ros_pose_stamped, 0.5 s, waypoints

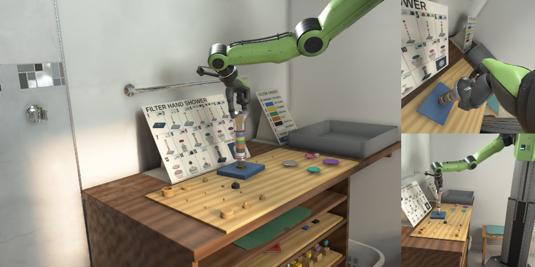R 402 -579 230, -6 8 -100, -80 -60 0, 41, tips 15 9 125, 15 86 126, 7 44 63, -10 42 56. Base. Camera 877 575 427, -27 -94 -21, -96 29 -6
pose: {position: {x: 0.4021, y: -0.5790, z: 0.2295}, orientation: {x: -0.892, y: 0.449, z: 0.043, w: 0.023}}
gripper: {position: 0.0408}
thumb: {thumb_x: 0.0155, thumb_y: 0.0092, thumb_z: 0.1245}
index: {index_x: 0.0151, index_y: 0.0860, index_z: 0.1255}
middle: {middle_x: 0.0066, middle_y: 0.0440, middle_z: 0.0630}
ring: {ring_x: -0.0099, ring_y: 0.0425, ring_z: 0.0558}
base: {forward: 0.0000, left: 0.0000, turn_left: 0.000}

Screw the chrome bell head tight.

pose: {position: {x: 0.4018, y: -0.5796, z: 0.2299}, orientation: {x: -0.882, y: 0.470, z: 0.038, w: 0.021}}
gripper: {position: 0.0261}
thumb: {thumb_x: 0.0163, thumb_y: 0.0176, thumb_z: 0.1240}
index: {index_x: 0.0156, index_y: 0.0759, index_z: 0.1250}
middle: {middle_x: 0.0066, middle_y: 0.0440, middle_z: 0.0636}
ring: {ring_x: -0.0099, ring_y: 0.0425, ring_z: 0.0557}
